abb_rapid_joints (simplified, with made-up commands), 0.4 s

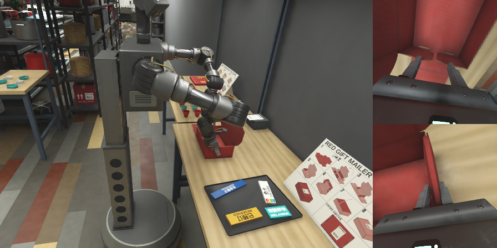R joints 72 11 -117 108 -66 -53 3, 450 -92 38, 46 4 -89, 4 -100 -3, 24. L joints 85 19 -117 106 -63 -14 88, 451 150 87, 4 0 -100, -100 -5 -4, 65. Torso joints 837. Base. Camera 75 -1100 787, 16 86 -48, 99 -14 6
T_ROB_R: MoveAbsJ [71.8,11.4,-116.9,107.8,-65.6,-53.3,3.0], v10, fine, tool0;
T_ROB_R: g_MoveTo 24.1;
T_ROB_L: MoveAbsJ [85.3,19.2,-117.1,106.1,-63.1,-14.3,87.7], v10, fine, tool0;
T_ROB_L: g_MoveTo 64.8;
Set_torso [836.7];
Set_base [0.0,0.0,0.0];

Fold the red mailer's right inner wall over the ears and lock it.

T_ROB_R: MoveAbsJ [72.1,10.9,-116.9,107.3,-68.1,-51.8,4.5], v20, fine, tool0;
T_ROB_R: g_MoveTo 11.3;
T_ROB_L: MoveAbsJ [84.2,18.9,-117.7,105.0,-62.5,-14.7,86.9], v20, fine, tool0;
T_ROB_L: g_MoveTo 66.4;
Set_torso [835.2];
